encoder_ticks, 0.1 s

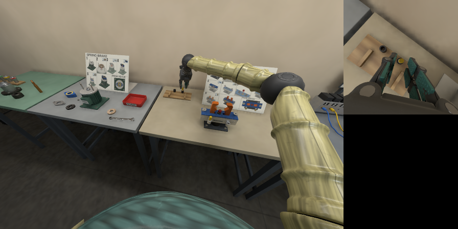R joints 102 9 78 65 -89 -65 -143, 979 134 89, 39 15 -91, 36 -93 0, 30. Torso joints 536. Base. Camera 132 20 532, 72 18 -67, 24 -97 0
3210,2151,2931,2789,1032,1303,418,30,536,0,0,2048

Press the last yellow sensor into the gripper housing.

3209,2152,2929,2791,1029,1308,421,30,537,0,0,2048
